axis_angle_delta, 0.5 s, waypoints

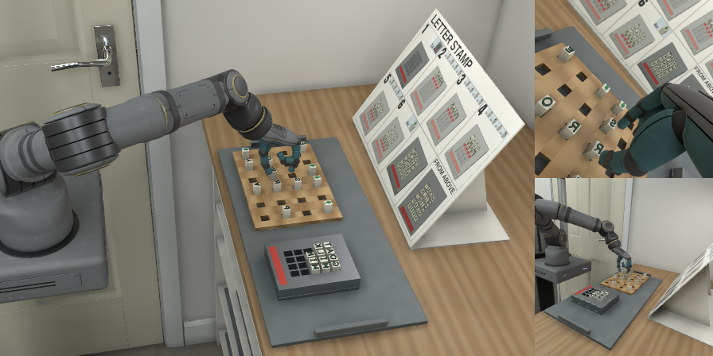R 514 26 71, 0 0 -100, 100 -2 0, 19, tips 12 17 104, 12 61 106, 5 37 62. Base. Camera 232 -1017 913, 19 76 -63, 98 -22 3

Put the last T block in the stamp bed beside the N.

position: -0.5 11.3 -1.5; rotation: 0.09 0.34 0.94 0.9; gripper: 1.9; thumb: 0.0 0.0 0.0; index: 0.0 0.0 0.0; middle: 0.0 0.0 0.0
base: 0.0 0.0 0.0
